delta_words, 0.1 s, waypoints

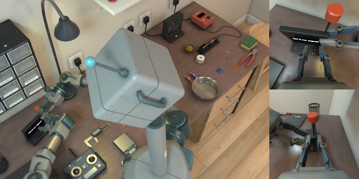R -445 1287 792, -55 35 -76, -81 -1 58, 16. L -427 1306 746, -63 70 33, 47 1 88, 32. Base. Camera 1371, 1 80 60, 100 -1 0

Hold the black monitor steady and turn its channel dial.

R right 0 tipaway 0 close 6 L left 3 down 18 away 2 tipaway 1 ccw 1 close 6 B500501500
